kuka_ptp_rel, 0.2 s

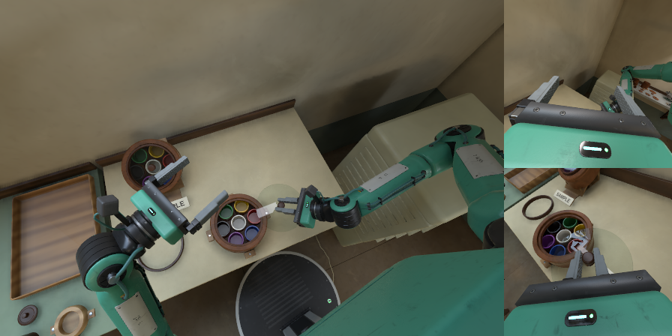R joints 44 52 -98 135 -9 -52 -113, 391 -84 137, 59 52 -62, 67 -74 1, 22. L joints 15 19 1 133 -92 72 -21, 468 108 443, 29 -96 -7, -95 -29 13, 110. Torso joints 786. Camera 279 116 871, 34 -23 -91, -50 -86 3

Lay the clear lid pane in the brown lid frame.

R: PTP_REL {A1 1.37, A2 -6.79, A3 0.02, A4 -1.83, A5 3.11, A6 -3.27, A7 -1.94}
R: GRIP(13.5)
